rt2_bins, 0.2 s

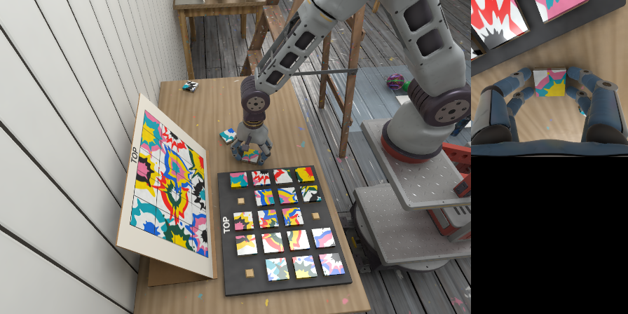R 796 -30 17, 1 1 -100, 93 -36 0, 56, tips 19 -36 147, 18 36 146, -18 37 146, -18 -36 147. Camera 896 555 746, -5 -62 -78, -100 9 -1

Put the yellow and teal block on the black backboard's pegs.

0 128 128 127 128 128 128 191 128 134 128 128 122 128 128 122 128 128 134 128
